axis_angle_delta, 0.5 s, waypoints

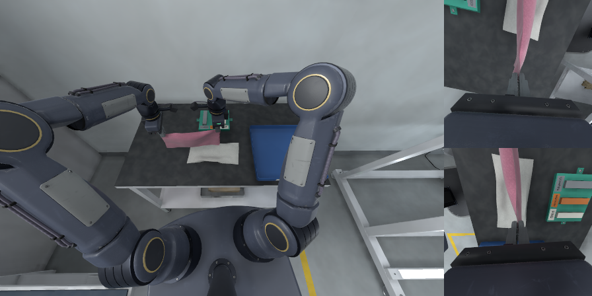R 500 -68 952, 7 0 -100, 100 -5 7, 2. L 511 181 954, 8 1 -100, -100 5 -8, 2. Base. Camera 43 -12 1474, 55 -9 -83, -17 -99 0

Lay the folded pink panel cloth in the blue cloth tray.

right position: 1.4 -20.3 0.2; rotation: 0.00 -0.42 0.91 7.9; gripper: 0.0
left position: -1.9 -20.1 0.1; rotation: -0.03 -0.42 0.91 7.5; gripper: 0.0
base: 0.0 0.0 0.0
